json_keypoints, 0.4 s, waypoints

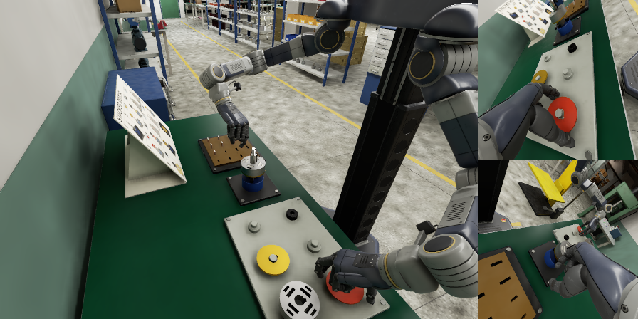R 495 -88 116, 10 9 -99, -46 89 4, 13, tips 15 28 124, 16 68 126, 7 43 74, -10 40 66, -21 39 60. L 426 425 19, 0 0 -100, -55 84 0, 92, tips 15 7 125, 24 -100 126, 6 -100 125, -10 -40 66, -22 -39 60. Base. Camera 745 612 564, -28 -77 -58, -94 35 -1
{"right": {"points": [482.6, -99.2, 235.1, 502.8, -102.5, 115.7, 487.5, -73.3, 116.9], "thumb": [15.0, 27.5, 123.9], "index": [15.5, 67.5, 125.6], "middle": [6.6, 43.4, 74.0], "ring": [-9.8, 40.4, 66.1], "little": [-21.4, 39.2, 59.7]}, "left": {"points": [426.3, 425.4, 138.6, 395.4, 471.8, 18.5, 456.6, 378.5, 18.6], "thumb": [15.2, 6.5, 124.6], "index": [24.1, -100.1, 125.5], "middle": [6.5, -100.0, 125.5], "ring": [-10.0, -40.3, 66.1], "little": [-21.6, -39.3, 59.7]}, "base": [0.0, 0.0, 0.000]}

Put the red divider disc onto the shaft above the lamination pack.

{"right": {"points": [546.2, -196.4, 181.0, 548.6, -212.6, 61.0, 546.9, -180.1, 61.0], "thumb": [15.2, 27.6, 123.9], "index": [15.5, 67.2, 125.6], "middle": [6.5, 43.2, 73.9], "ring": [-9.9, 40.4, 65.9], "little": [-21.2, 39.1, 59.2]}, "left": {"points": [426.3, 425.7, 139.0, 395.5, 471.8, 18.9, 456.5, 378.9, 19.1], "thumb": [15.2, 6.4, 124.6], "index": [24.0, -99.4, 125.6], "middle": [6.6, -100.6, 125.5], "ring": [-10.0, -40.5, 66.1], "little": [-20.9, -39.3, 59.0]}, "base": [0.1, 0.0, 0.000]}
